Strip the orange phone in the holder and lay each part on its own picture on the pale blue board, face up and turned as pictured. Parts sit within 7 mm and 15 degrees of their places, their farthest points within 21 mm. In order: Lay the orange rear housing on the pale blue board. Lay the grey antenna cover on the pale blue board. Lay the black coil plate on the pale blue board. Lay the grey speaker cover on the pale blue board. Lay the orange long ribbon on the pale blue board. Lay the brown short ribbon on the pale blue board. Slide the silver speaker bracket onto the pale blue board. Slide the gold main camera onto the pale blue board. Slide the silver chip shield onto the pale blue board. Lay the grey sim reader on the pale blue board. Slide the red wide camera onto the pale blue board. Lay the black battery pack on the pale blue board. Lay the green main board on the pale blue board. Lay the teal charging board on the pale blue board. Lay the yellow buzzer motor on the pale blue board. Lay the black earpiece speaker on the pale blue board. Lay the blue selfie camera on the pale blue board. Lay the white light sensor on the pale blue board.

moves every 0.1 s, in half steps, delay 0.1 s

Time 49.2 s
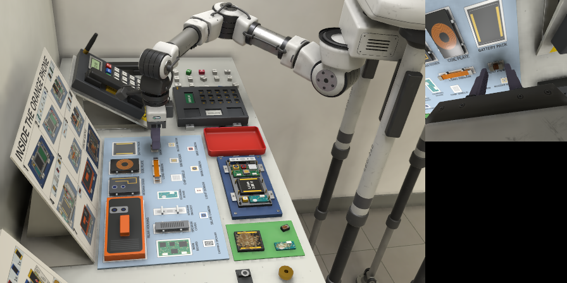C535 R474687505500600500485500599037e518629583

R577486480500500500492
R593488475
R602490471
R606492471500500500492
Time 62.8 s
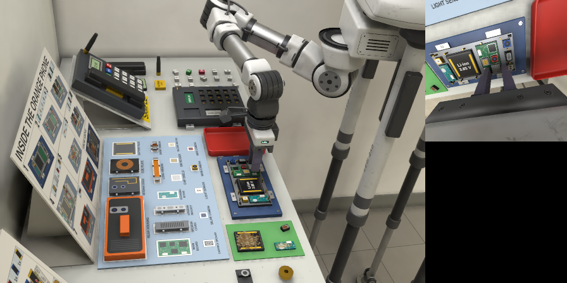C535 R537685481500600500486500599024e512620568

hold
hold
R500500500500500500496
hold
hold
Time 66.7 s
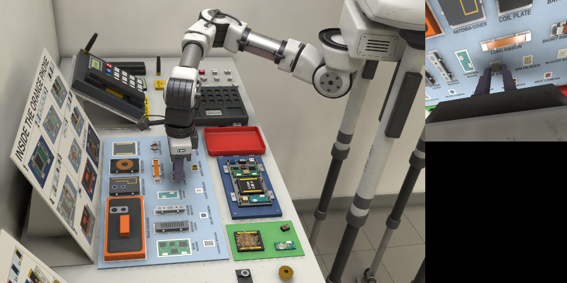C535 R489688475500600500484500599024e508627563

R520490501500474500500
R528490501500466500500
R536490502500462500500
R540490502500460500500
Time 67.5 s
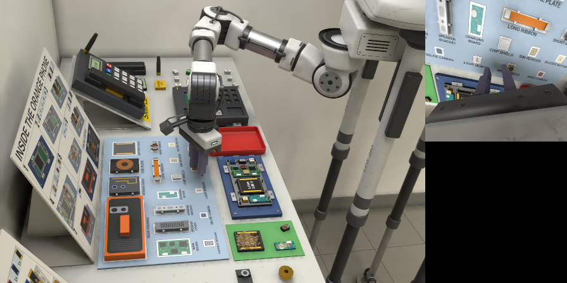C535 R503684475500600500439500580024e510626565

R540494502500460500500
R540494502500460500500
R540496502500462500500
R540496502500462500500
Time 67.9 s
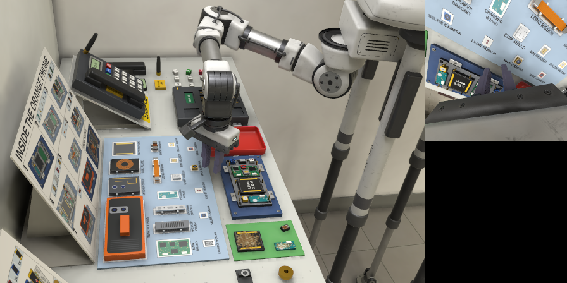C535 R511683476499600500419500559024e510626566

R540496502500462498500
R540496502500462498500
R540498500500460500500e496508496
R540498500500460500500e494514494
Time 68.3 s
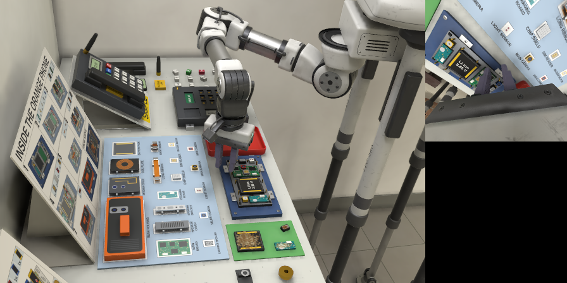C535 R520682476500600500406500534024e510627566

R540500502500462500500e496508492
R538500502500462500500e496508492
R536500502500462500500e496508492
R534502502500462498500
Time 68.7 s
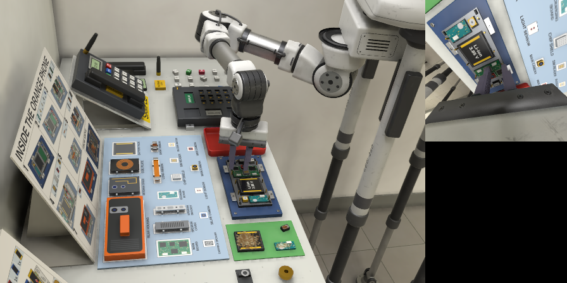C535 R528682476499600500400499505024e509629564

R524506501500470498500
R516506501500480500500
R508504500500490500500
hold
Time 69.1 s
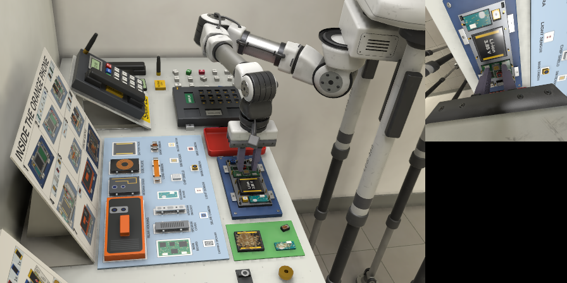C535 R533683476500600500401500486024e508630563

hold
hold
R498506500502500500500
R496512500
R496514500
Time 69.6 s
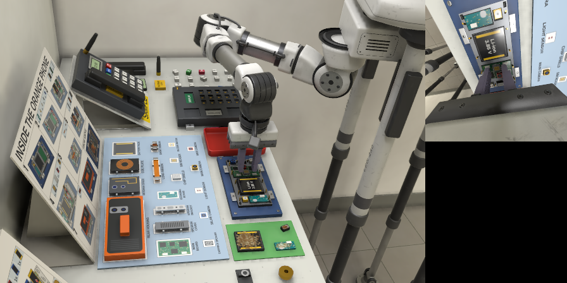C535 R532684476500600500401500485024e508631563

R498510500
hold
hold
R500500500500500500496
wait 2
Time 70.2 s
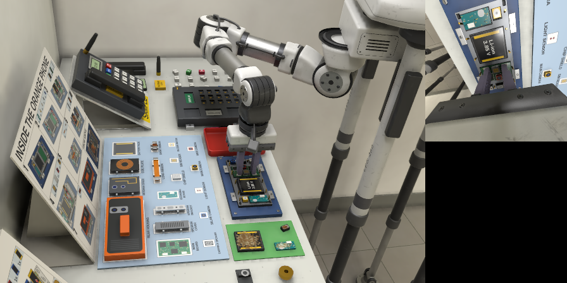C535 R532686476500600500401500485024e508631563

hold
R500500500500500500496
hold
R500500500500500500496
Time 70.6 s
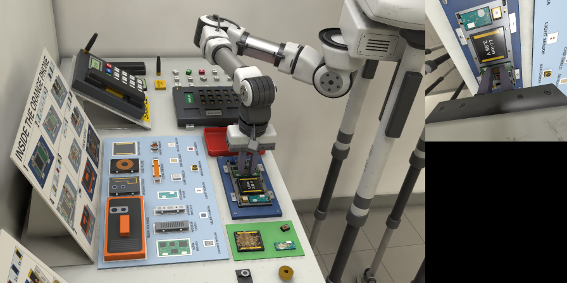C535 R532686476500600500401500485016e508631563

hold
R500498500500500500496
R500488500
R498480500
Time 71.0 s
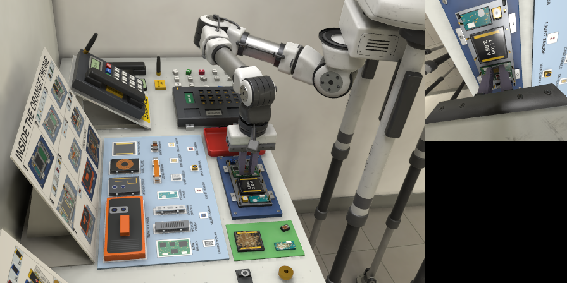C535 R532685476500600500401500485015e508631563

R488482503
R474488509
R449496518
R425500524
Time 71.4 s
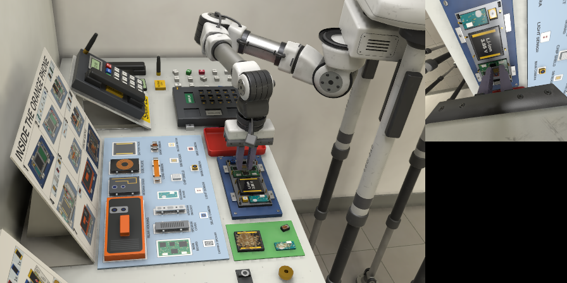C535 R528682478500600500401500485015e509630566

R408504530
R400508533
R396512535
R398514535
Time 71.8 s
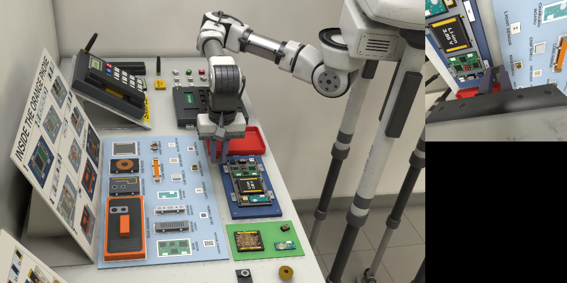C535 R509683484501600500401501485015e512633574

R404518531
R415518528
R437518521
R461516512
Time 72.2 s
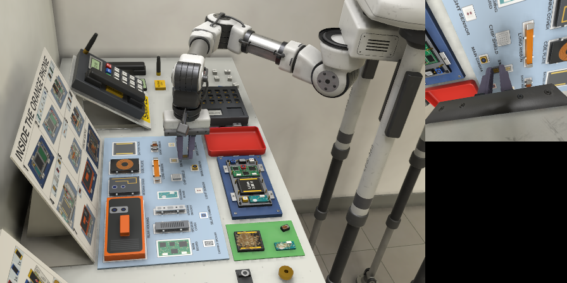C535 R491686490501600500401501485015e513635577

R482508505
hold
hold
hold
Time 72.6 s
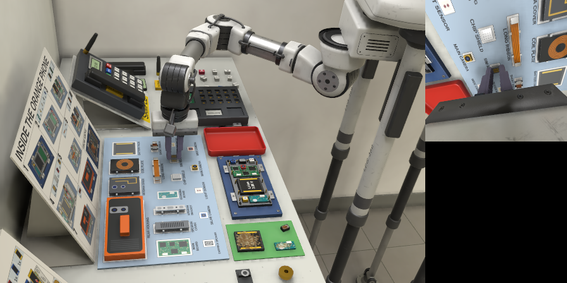C535 R486688492500600501401500485015e514636577

R502510500498502500500e502514506
R502516500498502500510e502518506
R502512502498500500509
hold
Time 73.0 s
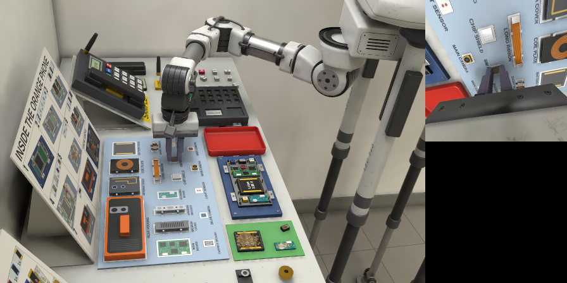C535 R486690492500600500401500486015e514638578

R500500500500500500500
hold
hold
R500498500
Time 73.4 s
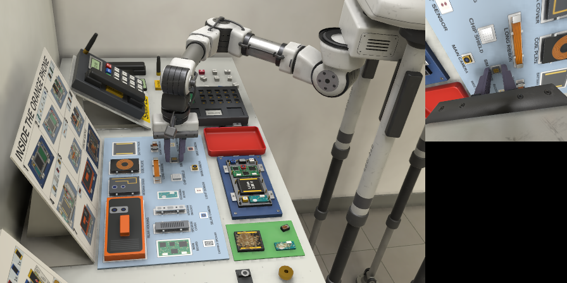C535 R486691492500600499401500486024e514639578

R500490500
R502482500
R510480496
R524484493
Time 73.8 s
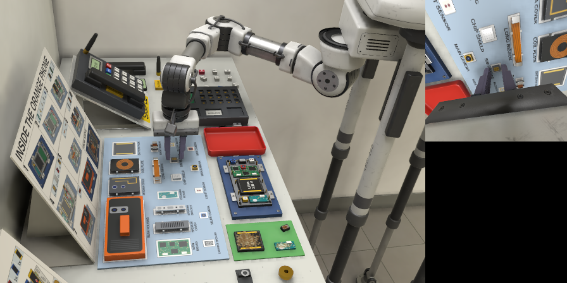C535 R487688492500600499401500486024e514637578

R551484488
R573484484500500500496
R589484480
R597486477
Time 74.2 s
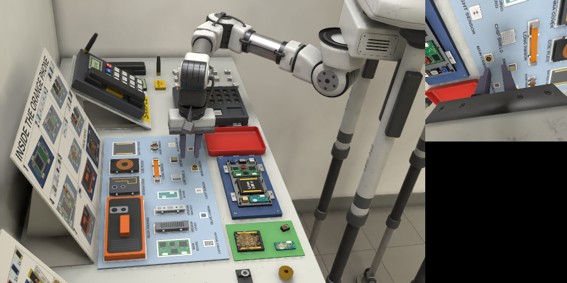C535 R499685489500600499401499486024e514635578

R599488477
R599492477
R593496479e487494473
R583500480e486498467
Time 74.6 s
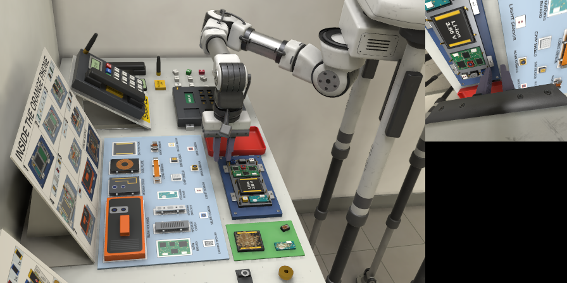C535 R522682484499600499401499486020e512631573

R561504485
R536506492
R516504497
hold
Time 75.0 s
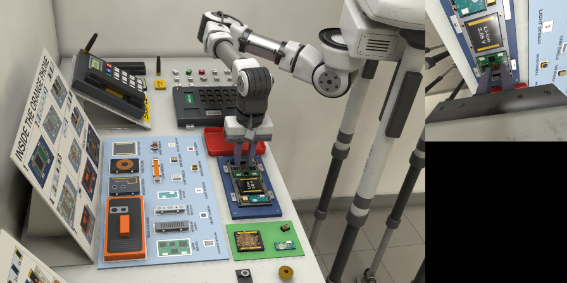C535 R531683481500600499401499486020e510631570

R500500500
hold
R500502500
R500508500502500500500
R500512500
R500512500
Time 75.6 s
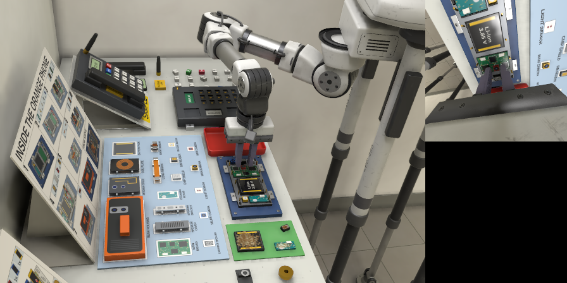C535 R531684481500600500401500486020e510631569

R500508500
R500504500
hold
hold
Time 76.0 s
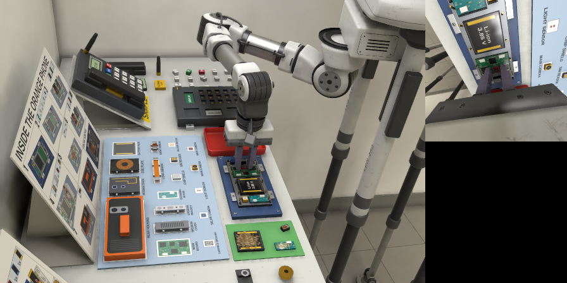C535 R531686481500600500401500486020e510632569

R500500500500500498496
hold
hold
hold
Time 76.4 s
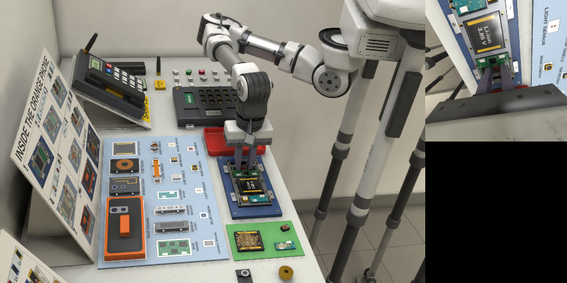C535 R531686481501600500401501486016e510632569

R500500500500500500496
hold
R500500500500500500497
hold
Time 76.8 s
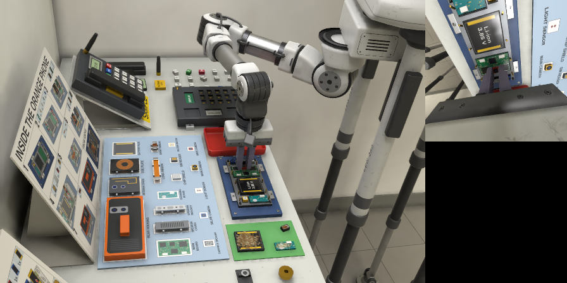C535 R531686481501600500401501486011e510632569

R500500500500500500497
hold
R500494500
R500484500
R496480504
R488484509
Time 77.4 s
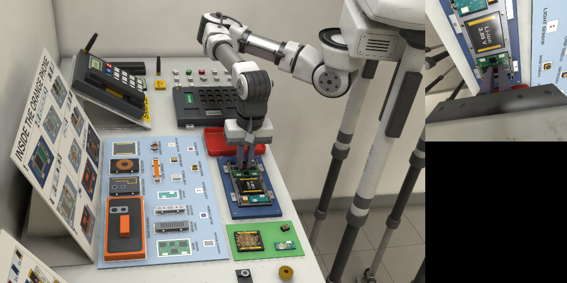C535 R531684481501600500401501486011e510631569

R471492521
R452498534
R438502545
R429506551
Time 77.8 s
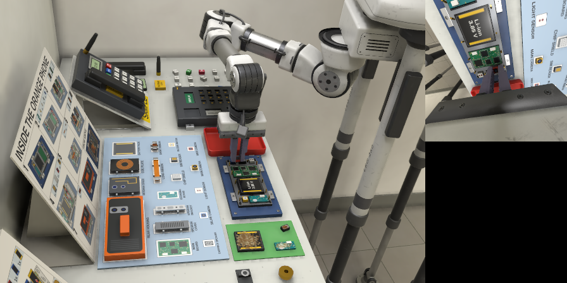C535 R525682486501600500401501486011e513632575

R425510552
R423514554
R425516552
R432518549
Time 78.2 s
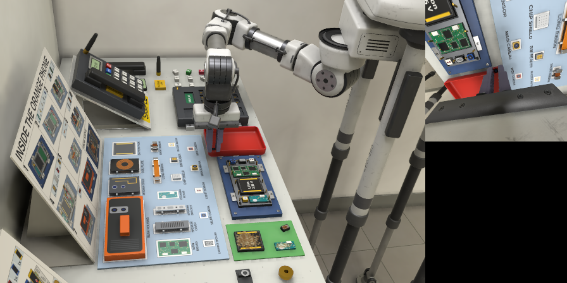C535 R508685498501600500401501486011e520636588

R444518539
R463518526
R479512513
R492504506
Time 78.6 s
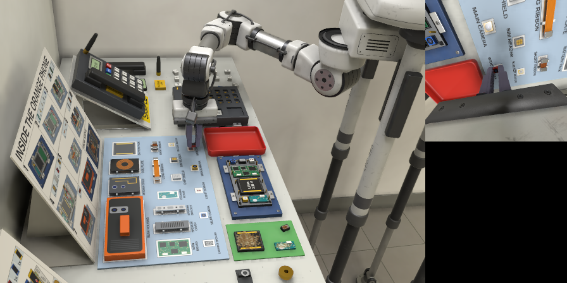C535 R498688505501600500401501486011e523638591

hold
hold
hold
R500508500500498502500e500510500
R502516500500498502509e502514504
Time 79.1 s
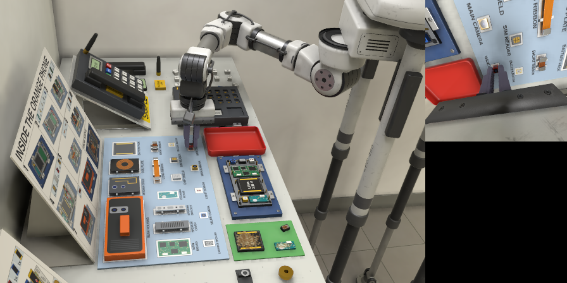C535 R497689506500600500401500486011e523639592

R502514500e502510504
Re500502500
hold
hold
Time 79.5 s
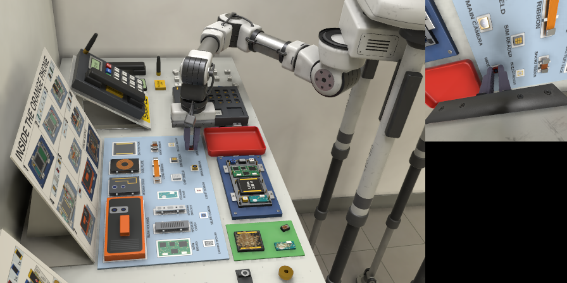C535 R497691506500600500401500485011e523640592

hold
R500498500
R500490500
R500482498
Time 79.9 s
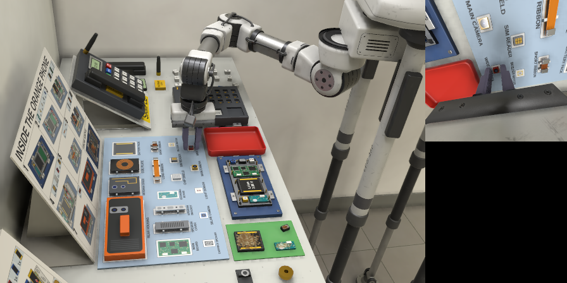C535 R497690506500600500401500485020e523640592

R506482492
R517484481
R534484462
R551484444500500500540
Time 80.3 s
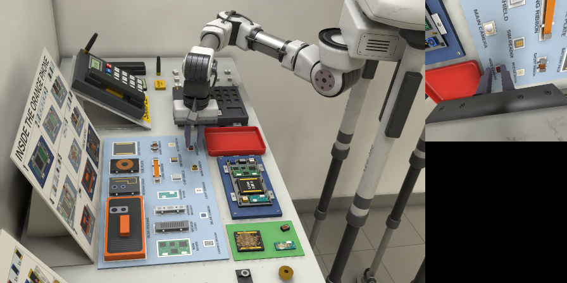C535 R501686502500600500401500485020e521637589

R561486433500500500540
R566488427500500500540
R568490425500500500540
R568490425500500500540e462488426
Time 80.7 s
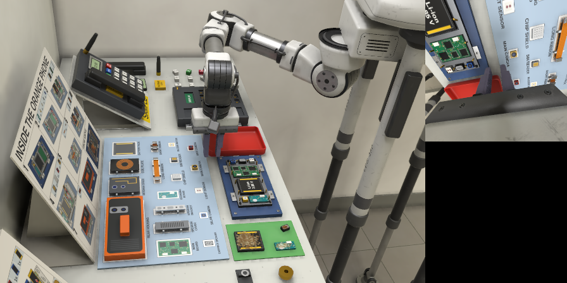C535 R514684487499600501401499485032e513633576

R568492425498500500534e464494420
R568496425e468490414
R563498431
R555500439
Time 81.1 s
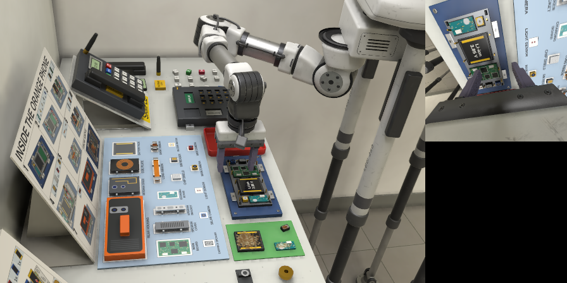C535 R527682473499600500401499485066e508631563

R540504454
R525508471
R511504487
hold
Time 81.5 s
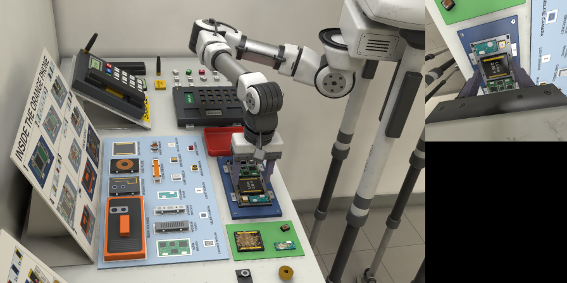C535 R534683464499600500401499485066e505629550

R500500500
hold
R500502500
R500510502
R500518502500502498500
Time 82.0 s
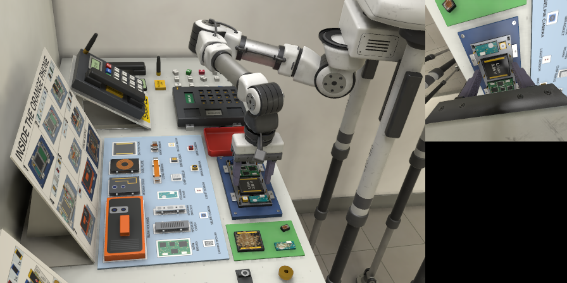C535 R534684464499600500401499485066e505630549

R500518502
R500514500
hold
hold
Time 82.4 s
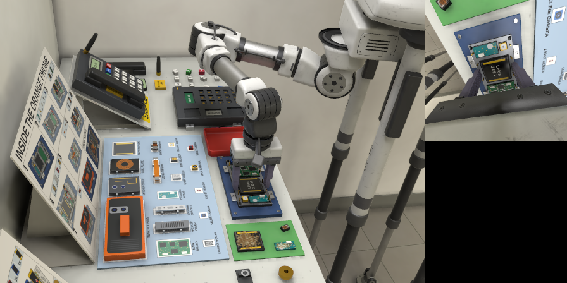C535 R534687464500600500401500486066e504631550

R500500500500500500496
hold
hold
hold
R498500500500500500496
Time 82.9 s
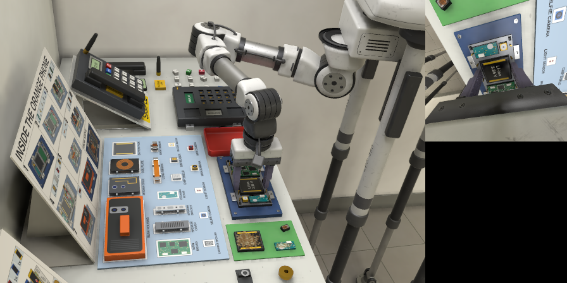C535 R534687464500600500401500486062e504631549

hold
R500500500500500500496
hold
R500498500
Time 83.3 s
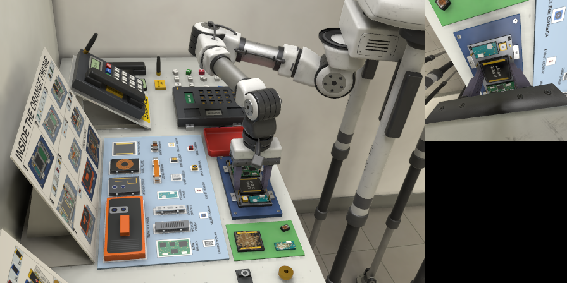C535 R534687464500600500401500486057e504632550

R500484500
R498472500500500500496
R490474505
R477486511
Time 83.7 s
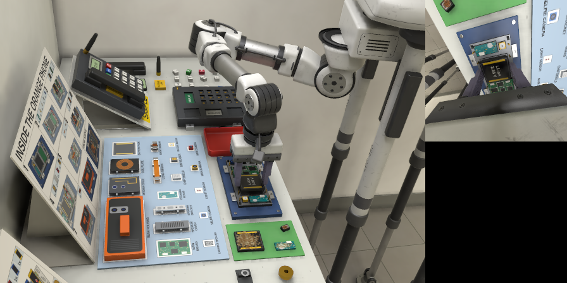C535 R533683465500600500401500486057e505629550

R453494522
R430498531
R416500538
R410500542
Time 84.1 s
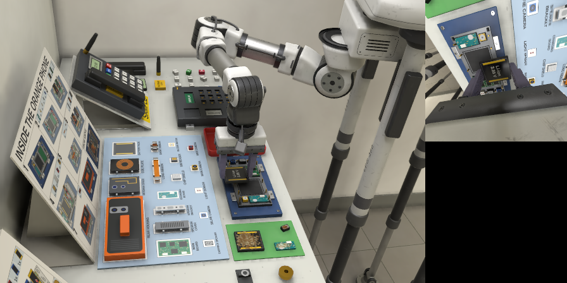C535 R523682470501600500401501486057e506630557

R406502543
R406504543e514516543
R406504543e512516535
R406506541
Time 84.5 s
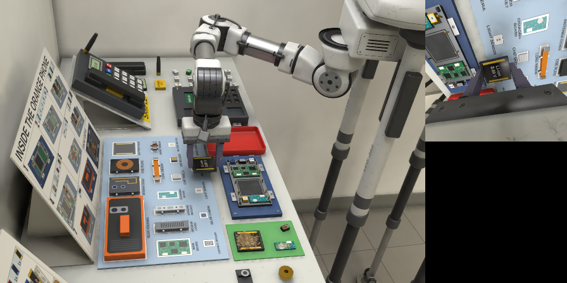C535 R500683480501600500401501486057e510634569

R408506542
R408506542
R406506543
R406508543
